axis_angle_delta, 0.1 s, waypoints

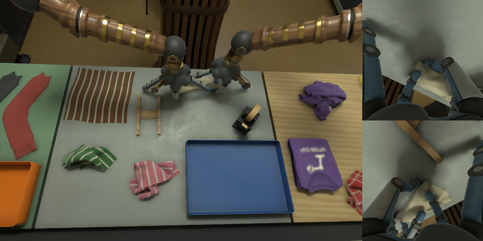R 425 -90 19, -4 8 -100, -100 4 5, 26, tips 0 -22 179, 146 0 157, 0 23 179, -146 0 157. L 389 101 19, -2 -9 -100, 100 -4 -2, 24, tips 0 21 179, 143 0 160, 0 -22 178, -146 0 157. Base. Camera 890 -125 800, -37 7 -93, 1 100 7

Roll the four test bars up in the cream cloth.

right position: 0.0 0.0 -0.2; rotation: 0.40 -0.92 0.02 0.4; gripper: 2.4; thumb: 0.0 0.2 0.1; index: 0.0 0.0 0.0; middle: 0.0 -0.2 0.0; ring: 0.0 0.0 0.0
left position: -0.1 0.0 -0.2; gripper: 2.3; thumb: 0.0 -0.2 0.1; index: 0.3 0.0 -0.3; middle: 0.1 0.1 0.1; ring: 0.0 0.0 0.0
base: 0.0 -0.1 0.0
